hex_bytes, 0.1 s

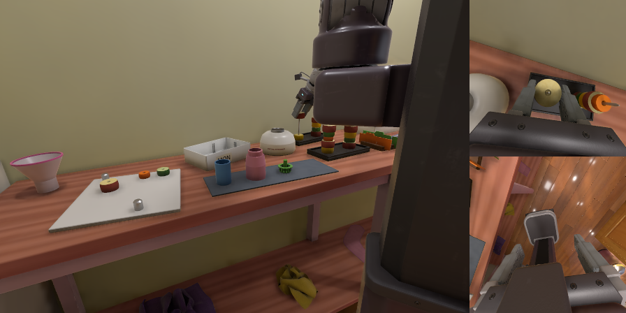R 624 33 550, 0 100 0, 87 0 -49, 94. L 282 150 1016, -27 83 49, 87 -1 49, 44. Base. Camera 1141, -2 31 95, 100 5 0

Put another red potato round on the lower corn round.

8057FD8018008008000007988018A4800800800A41800800800
